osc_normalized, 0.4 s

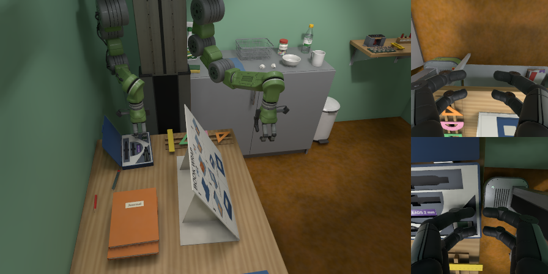R 279 -140 874, 0 0 -100, -100 -6 0, 11, tips 18 -15 131, 18 13 130, -18 13 131, -18 -13 131. L 451 388 942, 0 -1 -100, 100 0 0, 42, tips 18 29 131, 18 -29 131, -18 -29 131, -18 29 130. Base. Camera 1358 -29 1703, -77 14 -63, 16 99 2

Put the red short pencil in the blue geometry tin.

[0.006, 0.002, 0.029, 0.000, 0.000, 0.000, 0.78, 0.000, 0.006, 0.000, 0.000, 0.000, 0.000, 0.000, 0.000, 0.000, 0.000, 0.000, 0.000, 0.000, 0.000, 0.000, 0.000, 0.000, 0.000, 0.32, 0.000, 0.000, 0.000, 0.000, 0.000, 0.000, 0.000, 0.000, 0.000, 0.000, 0.000, 0.000, 0.000, 0.000, 0.000]
